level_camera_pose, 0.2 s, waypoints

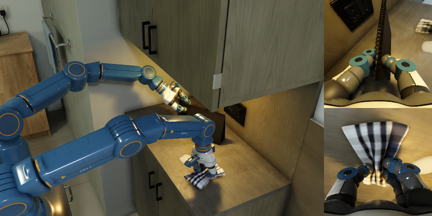R 158 837 915, 12 99 8, -58 0 82, 17, tips 0 -21 116, 16 18 116, -15 20 118. L 95 736 1221, 77 59 -26, -39 11 -91, 8, tips 0 18 117, 15 -10 121, -15 -14 119. Camera 862, 0 52 85, 100 1 0
R540709479512599508442500582017t500500500i500500500m500500500 L524684555577559474461511409008t500500500i500500500m500500500

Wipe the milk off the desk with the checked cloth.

R537711485512599508442500582009t500505500i500498501m500494500 L524685555577559474461511409000t500495499i500501498m500504499
